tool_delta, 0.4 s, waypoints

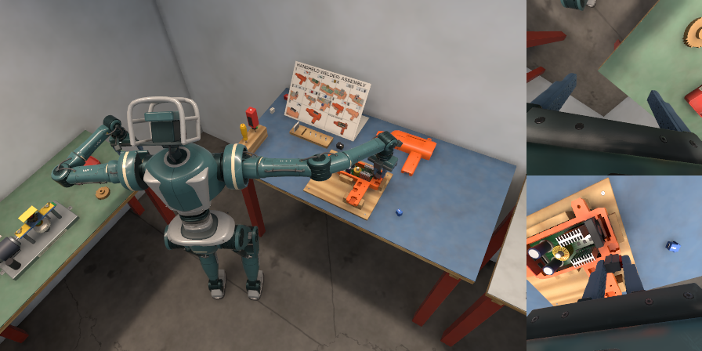R 346 1333 964, 0 100 -1, 75 0 -66, 25. L -824 1317 1186, 0 100 1, -100 0 7, 110. Base. Camera 1471, -10 80 60, 99 12 0

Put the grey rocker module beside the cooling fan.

R501501542500500486475 L500500500 B500500500
